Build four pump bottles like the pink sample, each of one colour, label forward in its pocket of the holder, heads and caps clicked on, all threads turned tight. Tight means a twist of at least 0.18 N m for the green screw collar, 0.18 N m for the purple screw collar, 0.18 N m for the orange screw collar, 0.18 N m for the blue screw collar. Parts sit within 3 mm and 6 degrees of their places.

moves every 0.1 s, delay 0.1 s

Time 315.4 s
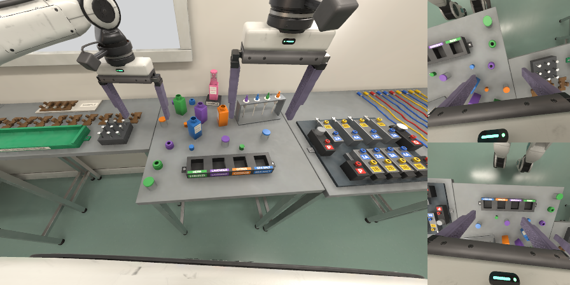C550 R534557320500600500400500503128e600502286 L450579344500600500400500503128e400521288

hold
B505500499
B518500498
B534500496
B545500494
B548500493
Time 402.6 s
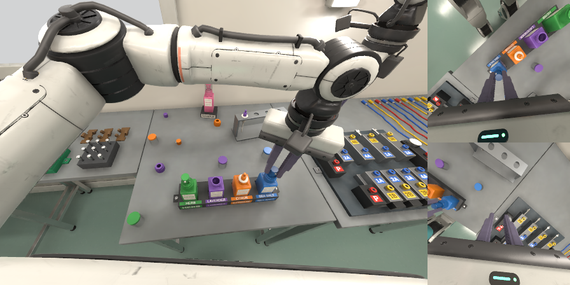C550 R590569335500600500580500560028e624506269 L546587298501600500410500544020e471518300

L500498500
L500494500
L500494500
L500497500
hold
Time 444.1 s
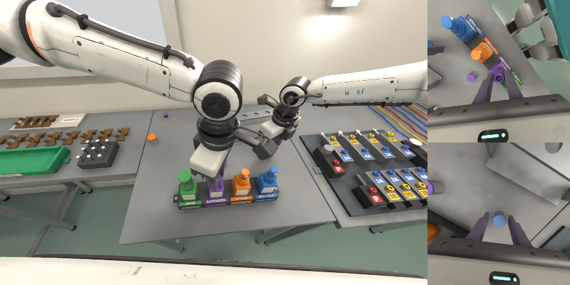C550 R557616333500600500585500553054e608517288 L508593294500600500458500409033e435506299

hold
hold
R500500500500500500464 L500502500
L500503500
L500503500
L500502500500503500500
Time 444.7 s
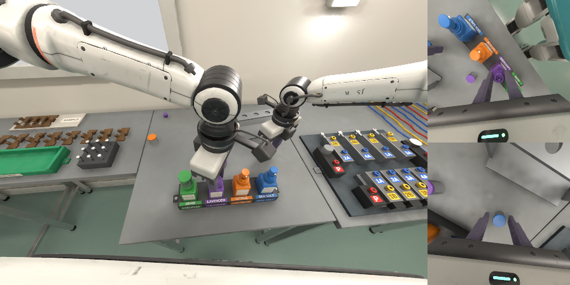C550 R557616333500600500585500553054e608517288 L508595294500600500458500409033e436507300

L500502500500515500500
L500502500500529500500
L500502500500543500500e499507502
L501502499500553500500
L501502499500558500500
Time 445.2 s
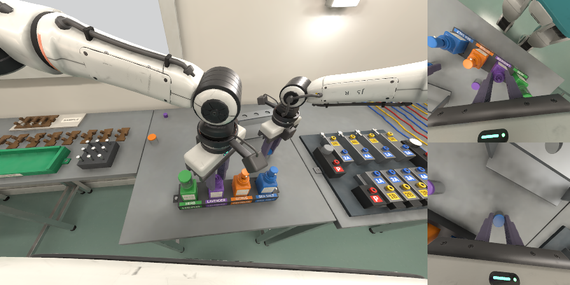C550 R557616333500600500585500553030e608517288 L508595294500600500420500441033e435510301

L501502499500559500500e498510503
L500502499499558500500
L500502499499558500500
L500502500500558499500e497510502
L500502500500559499500
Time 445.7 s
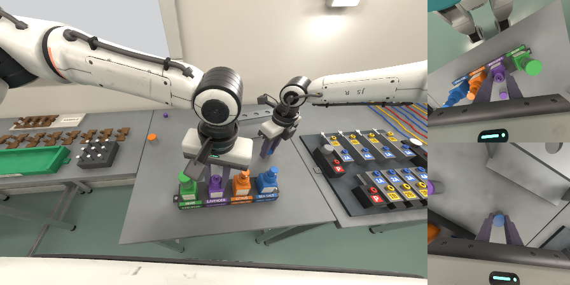C550 R557616333500600500585500553030e608517287 L507595294500600500410500543033e434515302

L500502499500559500500
L501502499500558500500e499508502
L500502499500558500500
R500500500 L500502500500559500500
L500502500499559500500e499507501
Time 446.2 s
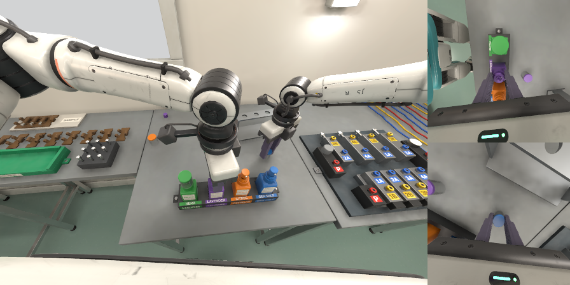C550 R557616333500600500585500553030e608517288 L507595294500600501508499600033e433520303

L500502500499558500500
L500502499500558500500
L499502499500559500500
L499502500499559500500e499504500
Re498497500 L499502500499558500500
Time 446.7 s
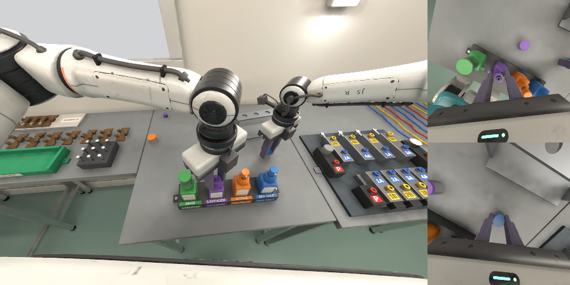C550 R557616333500600500585500553030e608517287 L507595294500600501587500549033e433523303

L499502500500558500500
L500502500500559500500
L500502500500559501500
L500502500500558501500
L500502500500558500500e500503500
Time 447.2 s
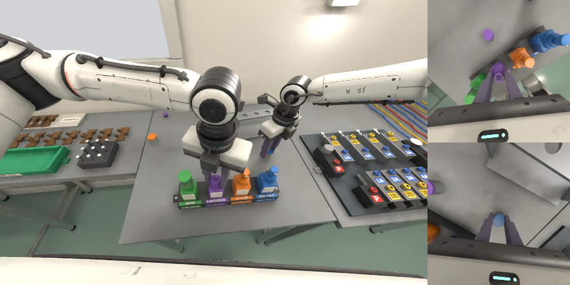C550 R557616333500600500585500553030e607516288 L507595294500600500584500445033e433526304

R500500500 L500502500500557500500
L500501500500548500500
L500501501500536500514
L500501501500520500500
L500501500
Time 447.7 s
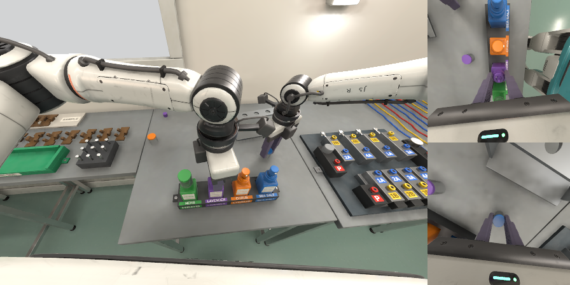C550 R557615333500600500585500553030e607515287 L508594294500600500514500401033e433527304

hold
hold
hold
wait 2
L500500500500487500500
L500500500500472500500e500496500
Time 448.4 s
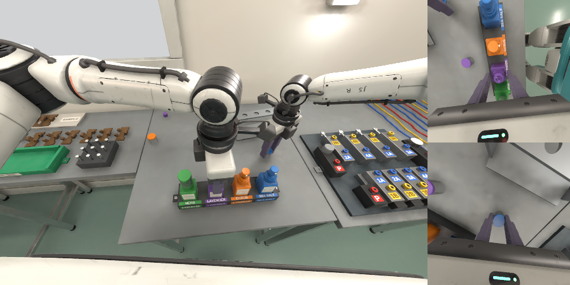C550 R557615333500600500585500553030e607516287 L508595294500600500514500401047e433527304

L500500500500459500500
L500500500500451500500
L500501500500447500500e501495499
L500500500500446500500
L500500500500446500500
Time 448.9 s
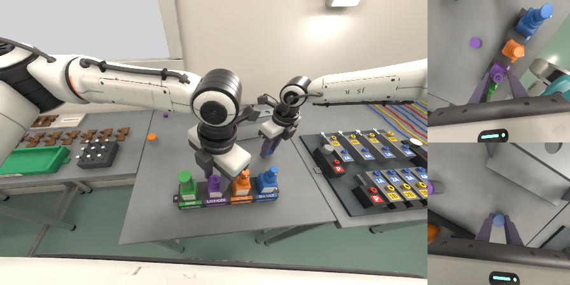C550 R557615333500600500585500553030e607515287 L508595294500600500589500455047e433524303

L500500500500446500500
L500500500500446500500e499495500
L500500500500447500500
L500500500500447500500
L500500500500446500500e500493499
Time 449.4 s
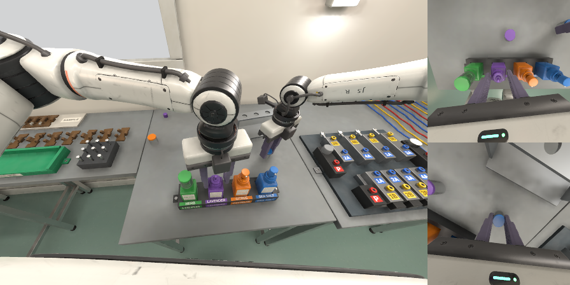C550 R557616333500600500585500553030e607516288 L508596294500600500586500552047e433524303

L500500500500446500500
L500500499500447500500
L500500499500447500500e501494499
L500500500500446500500
L500500500500446500500
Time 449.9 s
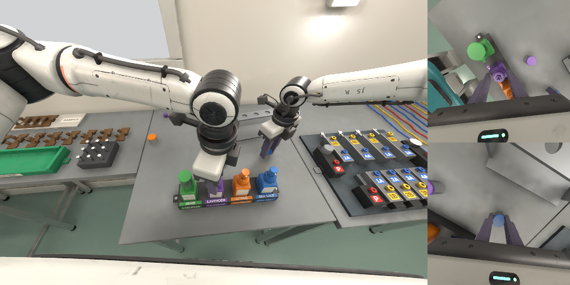C550 R557616333500600500585500553030e607516288 L508595294500600500501500600047e433520303

L500500500500446500500e500493499
L500500500500447500500
L500500500500447500500e502491498
L500500500499446500500
L500500500499448500500
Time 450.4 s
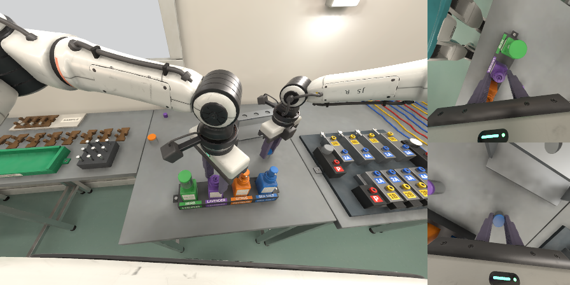C550 R557616333500600500585500553030e607516288 L507595294500600500416500554047e434516302

L500500500500457500500
L500500499500468500471
L500500499500482500500
hold
hold
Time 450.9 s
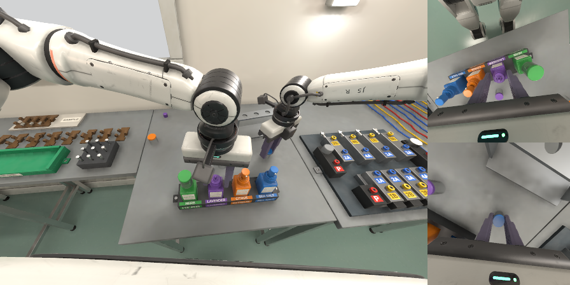C550 R557616333500600500585500553030e607516287 L507595294500600500400500506033e434514302

hold
hold
L500500500500502500500e501496499
L500500500500514500500
L500501500500528500500
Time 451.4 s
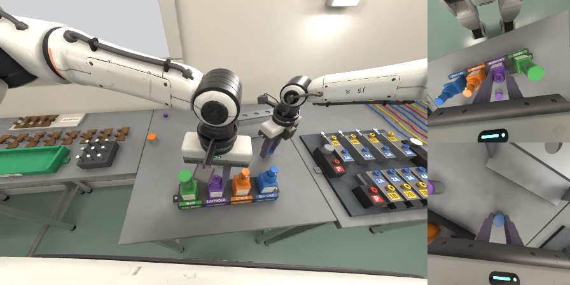C550 R557616333500600500585500553030e607516287 L507595294499600500401499516033e434514302

L500501500500542499500
L500501500500551499500
L501501500500555500500e499507502
L501501500500556500500
L501501500500556500500
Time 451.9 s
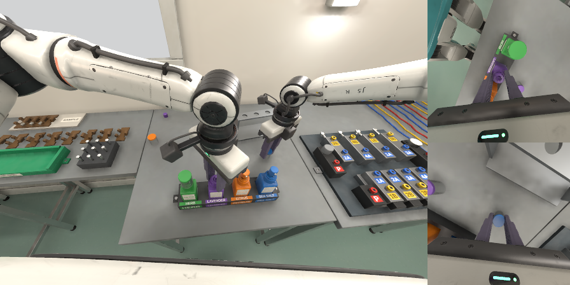C550 R557616333500600500585500553030e607516288 L507596294499600500453500588033e434518303

L501501500500556499500e499507501
L501501500500556499500
L501501500500556499500
L501501500500556500500e498506501
L501501500500556500500
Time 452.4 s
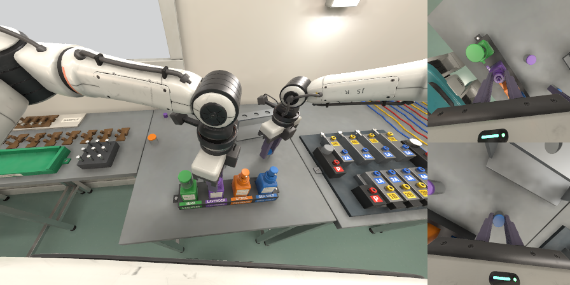C550 R557616333500600500585500553030e607516288 L507596294500600500554500584033e433522303

L501501499500556500500
L500501499500556499500e499504500
L500501499499556499500
L500501500499556500500
L501501500500555500500
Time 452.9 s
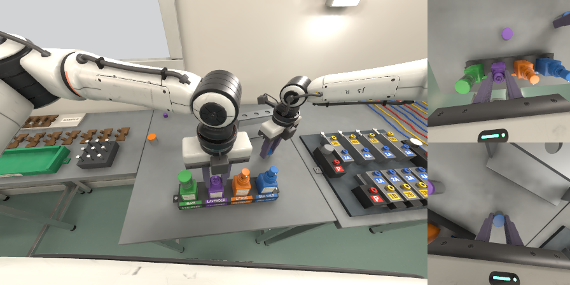C550 R557616333500600500585500553030e607516287 L507596294500600500600500494033e433525304

L500501499500555500500e500502500
L500501500500556499500
L500501500499555499500
L500501499499546500500
L501501499500535500500
